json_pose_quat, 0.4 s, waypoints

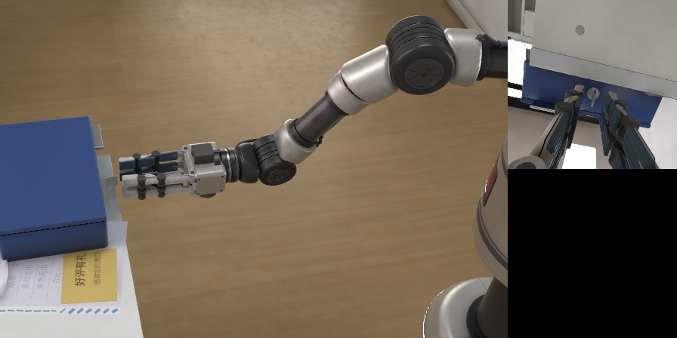R 699 470 882, 71 71 0, -71 71 0, 30. Camera 106 1214 1845, 31 -64 -70, -86 -50 8
{"arm": {"position": [0.699, 0.470, 0.882], "rotation": [0.655, -0.270, 0.652, 0.272], "gripper": 0.030}}

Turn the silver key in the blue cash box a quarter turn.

{"arm": {"position": [0.715, 0.488, 0.881], "rotation": [0.654, -0.271, 0.652, 0.271]}}
